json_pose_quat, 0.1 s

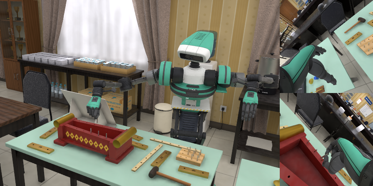R 522 -565 224, 5 1 -100, 100 3 5, 0, tips 18 37 106, 19 53 108, 6 45 64, -10 42 57, -22 41 53. L 437 300 320, 0 0 -100, -97 24 0, 96, tips 15 12 123, 21 -106 124, 4 -106 125, -13 -107 122, -28 -104 102. Base. Camera 1902 -36 867, -94 -18 -30, -20 98 4
{"right": {"position": [0.522, -0.565, 0.224], "rotation": [0.014, 0.696, 0.717, 0.021], "gripper": 0.000, "thumb": [0.018, 0.037, 0.106], "index": [0.019, 0.053, 0.108], "middle": [0.006, 0.045, 0.064], "ring": [-0.010, 0.042, 0.057], "little": [-0.022, 0.041, 0.053]}, "left": {"position": [0.437, 0.300, 0.320], "rotation": [0.000, -0.615, 0.789, 0.002], "gripper": 0.096, "thumb": [0.015, 0.012, 0.123], "index": [0.021, -0.106, 0.124], "middle": [0.004, -0.106, 0.125], "ring": [-0.013, -0.107, 0.122], "little": [-0.028, -0.104, 0.102]}, "base": [0.000, 0.000, 0.000]}

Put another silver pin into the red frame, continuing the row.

{"right": {"position": [0.526, -0.617, 0.219], "rotation": [0.014, 0.702, 0.711, 0.021], "thumb": [0.018, 0.040, 0.105], "index": [0.020, 0.050, 0.106], "ring": [-0.010, 0.043, 0.057], "little": [-0.021, 0.041, 0.053]}}
